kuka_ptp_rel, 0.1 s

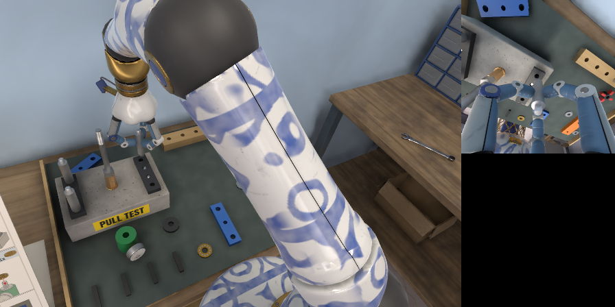R joints -33 40 -30 88 22 58 88, 560 117 921, -1 0 -100, 0 -100 0, 13, tips 0 -14 132, 12 8 132, -12 7 131. Torso joints 516. Base. Camera 42 229 1453, 56 -40 -73, -47 -88 11

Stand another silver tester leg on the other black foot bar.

PTP_REL {A1 -0.02, A2 0.18, A3 0.08, A4 0.02, A5 0.08, A6 -0.19, A7 0.03}
GRIP(0.0)
